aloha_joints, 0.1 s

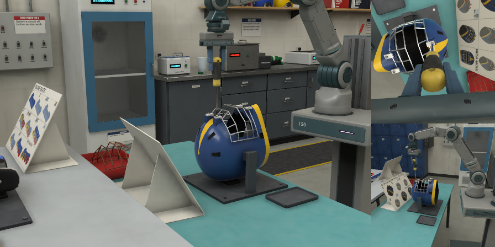R joints 2 29 -19 75 9 78 -91, 602 -137 1202, 0 0 -100, 94 -34 0, 31. Torso joints 596. Base. Camera 1641 933 1331, -63 -75 -22, -77 64 -1
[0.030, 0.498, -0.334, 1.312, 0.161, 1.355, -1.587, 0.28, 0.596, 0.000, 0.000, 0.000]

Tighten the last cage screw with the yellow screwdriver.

[0.059, 0.493, -0.289, 1.314, 0.141, 1.351, -1.774, 0.20, 0.596, 0.000, 0.000, 0.000]
